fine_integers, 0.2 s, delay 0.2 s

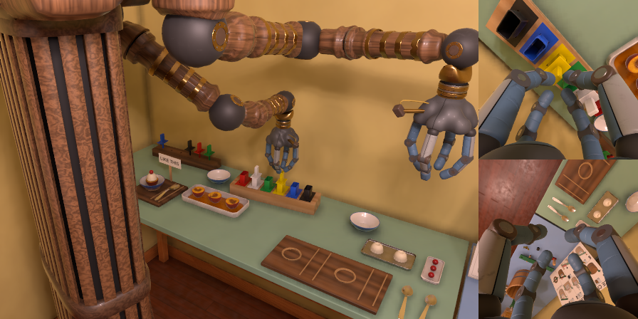R 555 -549 470, 0 0 -100, 100 9 0, 55, tips 0 -37 179, 27 0 179, 0 37 179, -27 0 179. L 716 112 160, 1 -1 -100, -90 -45 0, 31, tips 0 25 179, 20 0 179, 0 -25 179, -20 0 179. Base. Camera -351 -918 898, 57 70 -43, 78 -63 1
55456,-54881,47009,-21165,-23209,-35,5533,0,-3746,17928,2732,1,17855,34,3747,17918,-2738,16,17899,71594,11229,15983,26669,-16523,139,3065,0,2501,17875,1991,-7,17895,-38,-2524,17921,-1982,-1,17892,0,0,0

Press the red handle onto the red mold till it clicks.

55432,-54861,47017,-21161,-23204,-21,5517,0,-3745,17932,2653,-15,17855,34,3737,17922,-2762,16,17913,67471,18540,18377,26578,-16731,166,3046,0,2538,17821,1976,1,17873,-39,-2511,17923,-2036,-9,17903,25,3,3
